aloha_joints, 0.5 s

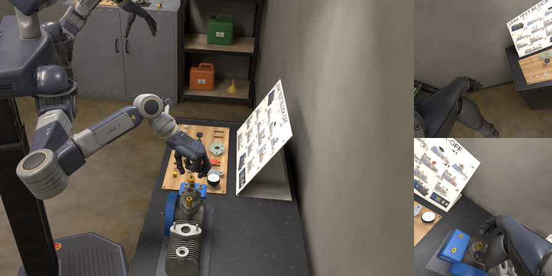R joints 93 87 -72 110 67 -80 42, 424 -453 196, 2 -2 -100, 89 -46 2, 38, tips 15 20 125, 24 73 125, 6 73 126, -10 40 66, -22 40 59. L joints 71 101 -43 103 91 -103 35, 422 298 359, 0 0 -100, -100 0 0, 96, tips 15 12 123, 21 -106 124, 4 -106 125, -13 -107 122, -28 -104 102. Torso joints 620. Base. Camera 155 -1294 887, 29 79 -55, 95 -32 4
[1.238, 1.764, -0.742, 1.796, 1.581, -1.799, 0.603, 1.00, 0.015, 0.012, 0.123, 0.021, -0.106, 0.124, 0.004, -0.106, 0.125, -0.013, -0.107, 0.122, -0.028, -0.104, 0.102, 1.631, 1.518, -1.257, 1.914, 1.167, -1.391, 0.729, 0.39, 0.015, 0.020, 0.125, 0.024, 0.073, 0.125, 0.006, 0.073, 0.126, -0.010, 0.040, 0.066, -0.022, 0.040, 0.059, 0.620, 0.000, 0.000, 0.000]

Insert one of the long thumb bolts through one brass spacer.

[1.238, 1.763, -0.742, 1.797, 1.582, -1.799, 0.603, 1.00, 0.015, 0.012, 0.123, 0.021, -0.106, 0.124, 0.004, -0.106, 0.125, -0.013, -0.107, 0.122, -0.028, -0.104, 0.102, 1.358, 1.512, -1.324, 1.973, 1.122, -1.374, 0.834, 0.39, 0.015, 0.020, 0.125, 0.024, 0.073, 0.125, 0.006, 0.073, 0.126, -0.010, 0.040, 0.066, -0.022, 0.040, 0.059, 0.620, 0.000, 0.000, 0.000]
